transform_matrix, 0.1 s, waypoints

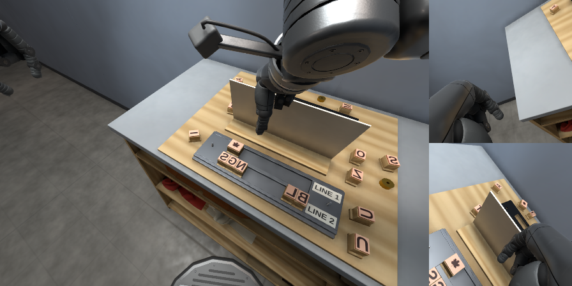R 412 -43 1033, -2 1 -100, 100 -4 -2, 25, tips 15 19 124, 15 75 125, 6 43 74, -10 41 66, -21 40 59. L 391 398 1106, 0 0 -100, -98 17 0, 25, tips 15 -19 124, 15 -75 125, 6 -43 74, -10 -40 66, -21 -39 59. Base. Head 7 42. Camera 147 12 1271, 63 9 -77, 12 -99 -2
right matrix: 0.042 0.999 -0.021 0.412 0.999 -0.042 0.007 -0.043 0.006 -0.022 -1.000 1.033; gripper: 0.025; thumb: 0.015 0.019 0.124; index: 0.015 0.075 0.125; middle: 0.006 0.043 0.074; ring: -0.010 0.041 0.066; little: -0.021 0.040 0.059
left matrix: -0.173 -0.985 -0.003 0.391 -0.985 0.173 0.000 0.398 0.001 0.003 -1.000 1.106; gripper: 0.025; thumb: 0.015 -0.019 0.124; index: 0.015 -0.075 0.125; middle: 0.006 -0.043 0.074; ring: -0.010 -0.040 0.066; little: -0.021 -0.039 0.059
base: 0.000 0.000 0.000
head: 0.120 0.739

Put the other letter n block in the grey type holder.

right matrix: -0.147 0.989 -0.017 0.429 0.989 0.147 0.008 -0.076 0.011 -0.015 -1.000 1.070; middle: 0.006 0.044 0.074; little: -0.021 0.039 0.060
left matrix: -0.173 -0.985 -0.004 0.391 -0.985 0.173 0.000 0.398 0.001 0.004 -1.000 1.106; thumb: 0.016 -0.019 0.124; little: -0.022 -0.040 0.058
head: 0.115 0.739
